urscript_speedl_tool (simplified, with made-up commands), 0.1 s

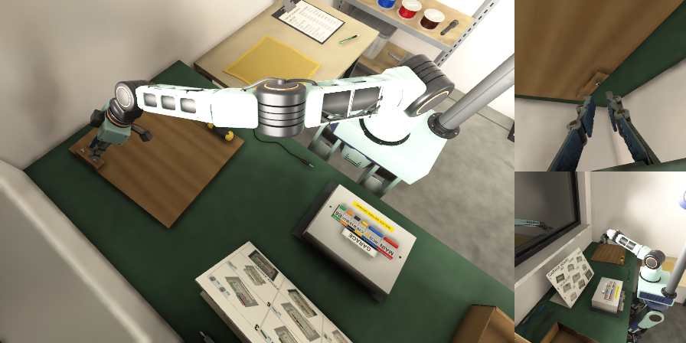R -448 666 372, -68 73 -12, 17 0 -99, 22. Base. Camera 755, 5 91 42, 100 -6 0

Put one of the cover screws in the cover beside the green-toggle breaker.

speedl(in_tool([0.006, 0.000, 0.014, 0.00, 0.00, 0.00]), a=5)
rq_move(214)
set_base([0.000, 0.000, 0.00])
